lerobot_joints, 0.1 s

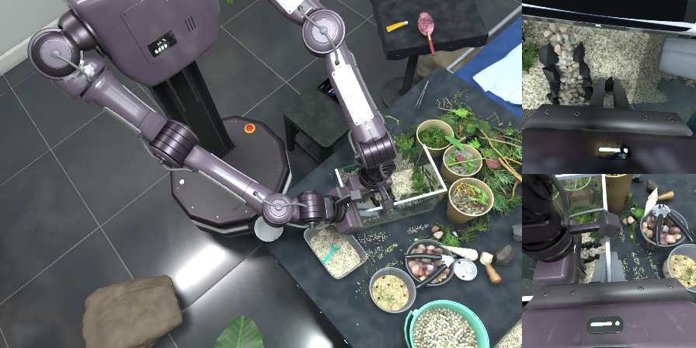R joints 39 -14 -11 35 -37 -34 -15, 642 136 130, 33 67 -67, 90 -44 0, 6. L joints 67 9 -112 28 -57 19 90, 573 179 28, -7 -14 -99, -43 -89 16, 13. Torso joints 684. Camera 857 -195 1155, -43 16 -89, 62 77 -16
{"right_j1.pos": 39.4, "right_j2.pos": -13.8, "right_j3.pos": -10.9, "right_j4.pos": 34.7, "right_j5.pos": -36.7, "right_j6.pos": -33.6, "right_j7.pos": -15.4, "right_grip.pos": 6, "left_j1.pos": 66.7, "left_j2.pos": 9.5, "left_j3.pos": -112.3, "left_j4.pos": 27.6, "left_j5.pos": -56.8, "left_j6.pos": 19.2, "left_j7.pos": 89.8, "left_grip.pos": 12, "t1.pos": 684.4}

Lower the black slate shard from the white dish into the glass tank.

{"right_j1.pos": 39.4, "right_j2.pos": -13.7, "right_j3.pos": -10.9, "right_j4.pos": 34.8, "right_j5.pos": -36.8, "right_j6.pos": -33.6, "right_j7.pos": -15.3, "right_grip.pos": 0, "left_j1.pos": 66.4, "left_j2.pos": 9.4, "left_j3.pos": -112.4, "left_j4.pos": 27.4, "left_j5.pos": -56.6, "left_j6.pos": 19.3, "left_j7.pos": 89.8, "left_grip.pos": 0, "t1.pos": 684.3}
